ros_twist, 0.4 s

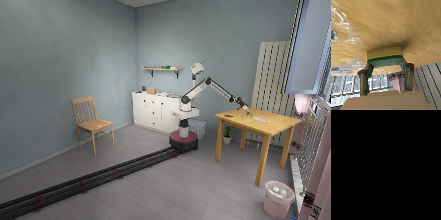R 814 504 776, 46 47 -75, -72 70 0, 72. Base. Camera 2000 -1753 1507, -79 54 -29, 57 82 0

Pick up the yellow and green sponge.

twist: {linear: {x: -0.030, y: -0.064, z: 0.116}, angular: {x: 0.00, y: 0.00, z: -0.01}}
gripper: {position: 0.070}
cmd_vel: {linear: {x: 0.000, y: 0.000}, angular: {z: 0.000}}
